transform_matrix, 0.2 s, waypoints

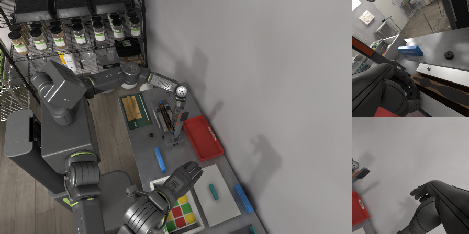R 380 -370 1343, 44 23 -87, 76 41 50, 81, tips 13 -10 103, 18 89 104, 3 90 105, -11 90 102, -24 88 86. L 551 90 934, 0 1 -100, 50 87 0, 17, tips 13 -25 104, 19 -55 105, 5 -54 105, -8 -34 53, -18 -33 48. Base. Camera 233 -575 1978, 26 54 -80, 93 -35 7
right matrix: -0.470 0.764 0.442 0.380 0.883 0.407 0.235 -0.370 -0.001 0.501 -0.866 1.343; gripper: 0.081; thumb: 0.013 -0.010 0.103; index: 0.018 0.089 0.104; middle: 0.003 0.090 0.105; ring: -0.011 0.090 0.102; little: -0.024 0.088 0.086
left matrix: -0.867 0.498 -0.003 0.551 0.498 0.867 0.006 0.090 0.006 0.004 -1.000 0.934; gripper: 0.017; thumb: 0.013 -0.025 0.104; index: 0.019 -0.055 0.105; middle: 0.005 -0.054 0.105; ring: -0.008 -0.034 0.053; little: -0.018 -0.033 0.048
base: 0.000 0.000 0.000

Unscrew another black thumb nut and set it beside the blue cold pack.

right matrix: -0.470 0.764 0.442 0.380 0.883 0.407 0.234 -0.371 -0.001 0.501 -0.866 1.343
left matrix: -1.000 0.025 0.000 0.551 0.025 1.000 0.011 0.091 0.000 0.011 -1.000 0.934; gripper: 0.002; thumb: 0.014 -0.039 0.100; index: 0.019 -0.048 0.103; middle: 0.005 -0.049 0.102; ring: -0.008 -0.034 0.051; little: -0.017 -0.033 0.047
